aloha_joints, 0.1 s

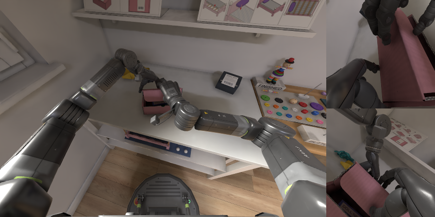R joints 64 30 -75 124 -9 -72 67, 521 -1 135, 65 15 -74, 68 31 66, 52, tips 16 14 124, 24 80 126, 6 80 125, -10 40 66, -21 39 60. L joints 74 21 -54 72 69 -77 -27, 612 79 74, 5 13 -99, -42 90 10, 96, tips 15 11 123, 23 -103 125, 6 -104 125, -10 -40 66, -22 -39 60. Torso joints 216. Base. Head 0 46. Camera 132 0 514, 61 0 -79, 0 -100 0
[1.287, 0.366, -0.937, 1.262, 1.199, -1.346, -0.474, 1.00, 0.015, 0.011, 0.123, 0.023, -0.103, 0.125, 0.006, -0.104, 0.125, -0.010, -0.040, 0.066, -0.022, -0.039, 0.060, 1.113, 0.531, -1.313, 2.162, -0.160, -1.259, 1.164, 0.54, 0.016, 0.014, 0.124, 0.024, 0.080, 0.126, 0.006, 0.080, 0.125, -0.010, 0.040, 0.066, -0.021, 0.039, 0.060, 0.216, 0.000, 0.000, 0.000, -0.001, 0.798]

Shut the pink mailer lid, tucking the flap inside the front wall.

[1.287, 0.367, -0.937, 1.264, 1.204, -1.349, -0.482, 1.00, 0.015, 0.011, 0.124, 0.026, -0.106, 0.124, 0.006, -0.105, 0.125, -0.010, -0.040, 0.066, -0.021, -0.039, 0.060, 1.084, 0.547, -1.330, 2.160, -0.207, -1.230, 1.182, 0.53, 0.015, 0.014, 0.125, 0.024, 0.080, 0.126, 0.006, 0.080, 0.126, -0.010, 0.041, 0.066, -0.021, 0.039, 0.060, 0.216, 0.000, 0.000, 0.000, 0.000, 0.798]
